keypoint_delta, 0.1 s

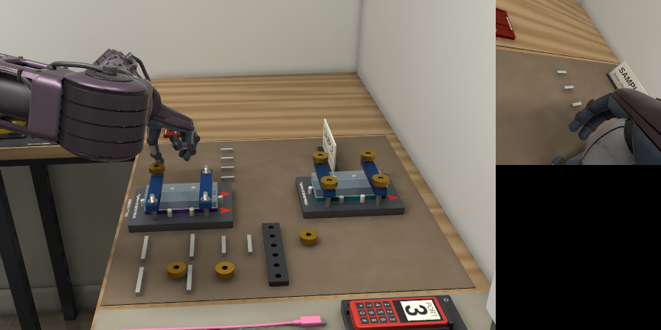R -141 470 897, -1 100 1, 80 0 60, 32, tips 19 19 104, 20 63 105, 5 63 105, -8 34 55, -18 33 50. Base. Camera 537, -1 48 88, 100 2 0

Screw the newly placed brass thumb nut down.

R507501485504500502497500497t491501499i500500500m500500500r500500499l500500500 B500500500
